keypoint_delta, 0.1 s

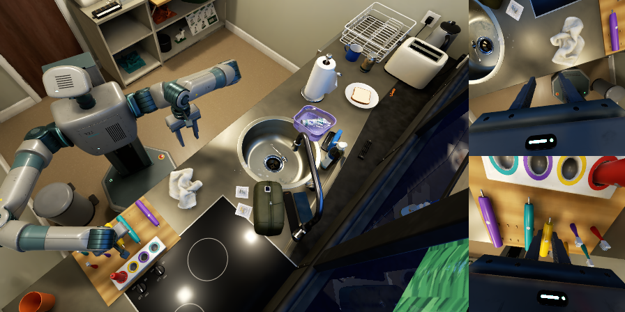R -442 1117 206, -20 96 19, -70 0 -71, 25. L -157 947 591, 5 100 -7, -81 0 -58, 60. Base. Camera 2065, 4 88 48, 100 -4 0

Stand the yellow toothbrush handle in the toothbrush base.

R479462517527508439561509475 L499500501501499500501499500 B500500500
